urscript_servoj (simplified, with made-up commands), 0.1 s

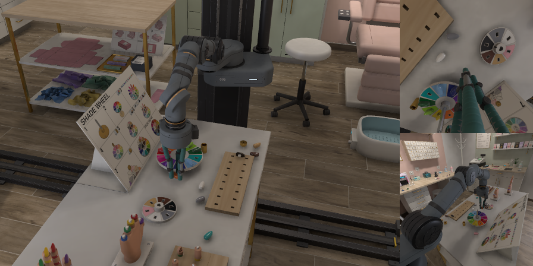R joints 33 -20 60 52 -23 80 -109, 676 -202 64, 1 -1 -100, 96 -29 1, 19. Torso joints 702. Base. Camera 1769 -139 985, -82 1 -57, 1 100 1
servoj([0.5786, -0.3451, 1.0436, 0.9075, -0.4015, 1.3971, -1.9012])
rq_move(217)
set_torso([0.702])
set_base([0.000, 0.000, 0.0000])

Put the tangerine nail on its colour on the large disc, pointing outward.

servoj([0.6053, -0.3367, 0.9292, 1.0251, -0.4054, 1.4041, -1.4892])
rq_move(254)
set_base([0.000, 0.000, -0.0001])
